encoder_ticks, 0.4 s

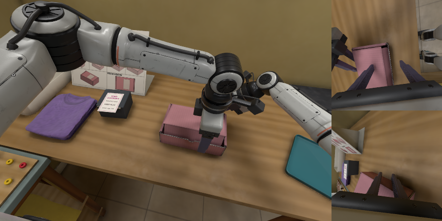R joints 64 17 -62 48 96 -66 19, 630 -33 894, 10 66 -74, 0 -74 -67, 35. L joints 99 6 -105 89 91 -75 -8, 463 -34 953, 15 -1 -99, -99 2 -15, 95. Torso joints 405. Base. Head 13 46. Camera 148 19 1375, 67 16 -72, 23 -97 0
2781,2244,1348,2595,3144,1295,2259,35,3177,2115,858,3060,3082,1195,1952,95,405,0,0,2048,2202,2575

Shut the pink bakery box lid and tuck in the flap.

2782,2244,1348,2595,3144,1294,2259,35,3152,2110,845,3045,3085,1207,1941,95,404,0,0,2048,2202,2575
